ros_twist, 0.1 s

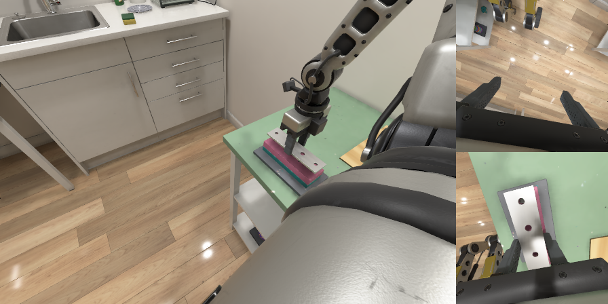R 255 -437 89, 0 0 -100, -11 -99 0, 43. L 352 197 362, 0 0 -100, 0 100 0, 110. Base. Head -42 49. Camera 98 -52 489, 49 -44 -75, -67 -74 0

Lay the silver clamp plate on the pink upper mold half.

right_twist: {linear: {x: 0.000, y: -0.005, z: -0.022}, angular: {x: 0.00, y: 0.00, z: 0.00}}
right_gripper: {position: 0.033}
left_twist: {linear: {x: 0.000, y: 0.000, z: 0.000}, angular: {x: 0.00, y: 0.00, z: 0.00}}
left_gripper: {position: 0.110}
cmd_vel: {linear: {x: 0.000, y: 0.000}, angular: {z: 0.00}}
head: {pan: 0.00, tilt: 0.00}
